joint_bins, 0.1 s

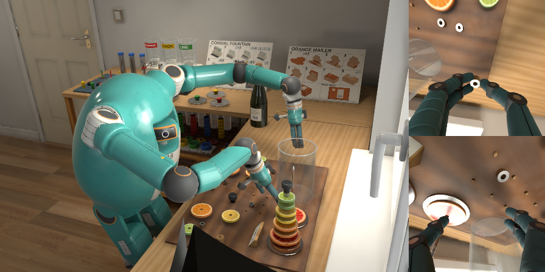R joints 82 41 -73 102 -119 65 129, 508 2 64, 32 29 -90, -67 74 0, 101, tips 0 -59 145, 12 59 147, -12 59 146. L joints 73 67 -52 93 80 -85 -46, 548 295 129, 17 -4 -98, -6 100 -5, 10, tips 0 14 145, 12 -14 147, -12 -13 146. Torso joints 467. Base. Camera 743 -1146 880, -34 83 -44, 93 35 -6

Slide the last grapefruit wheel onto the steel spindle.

130 122 127 135 125 132 134 205 128 128 128 128 128 128 128 128 128 138 124 129 128 131 119 134 0 128 128 128 128 128 128 128 128 128 128 128 128 128
